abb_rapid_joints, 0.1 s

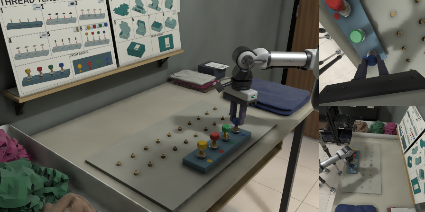R joints 81 88 -89 134 -91 92 149, 577 -82 89, 1 0 -100, 99 -11 1, 27. Torso joints 632. Base. Camera -42 793 597, 70 -59 -40, -64 -77 0
MoveAbsJ [80.8,88.1,-89.2,134.1,-91.1,91.8,149.4], vmax, fine, tool0;
g_MoveTo 27.1;
Set_torso [632.0];
Set_base [0.0,0.0,0.0];

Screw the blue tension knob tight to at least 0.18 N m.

MoveAbsJ [80.9,87.7,-89.1,134.1,-91.3,92.1,155.7], vmax, fine, tool0;
g_MoveTo 18.9;
